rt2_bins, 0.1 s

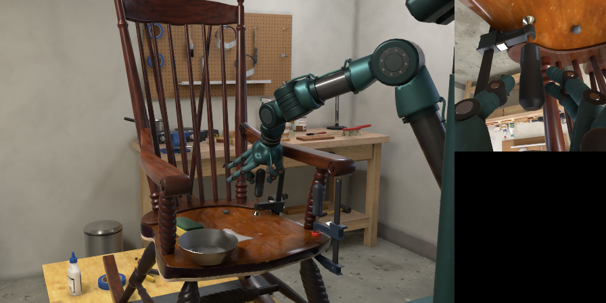R 586 246 1054, 50 -9 -86, 35 93 11, 36, tips 0 -28 144, 35 102 129, 12 26 147, -12 26 146, -35 98 133. Camera -694 955 1392, 89 -41 -17, -42 -91 0

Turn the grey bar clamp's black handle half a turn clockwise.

0 128 128 129 128 128 128 190 128 130 128 128 128 128 128 125 127 128 127 128 128 128 128
